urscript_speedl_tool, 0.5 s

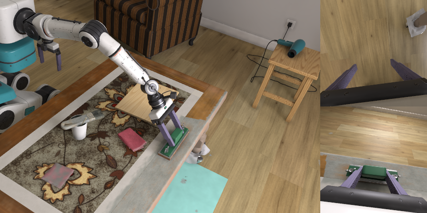R 193 979 941, 54 79 -29, -48 0 -88, 79. L -543 1155 1639, 0 100 0, 88 0 -48, 128. Base. Camera 1528, 8 65 76, 99 -12 0

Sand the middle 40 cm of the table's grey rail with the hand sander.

speedl(in_tool([-0.004, -0.100, -0.001, 0.00, 0.00, 0.00]), a=5) # right
rq_move(117) # right
speedl(in_tool([0.000, 0.000, 0.000, 0.00, 0.00, 0.00]), a=5) # left
rq_move(0) # left
set_base([0.000, 0.000, 0.004])
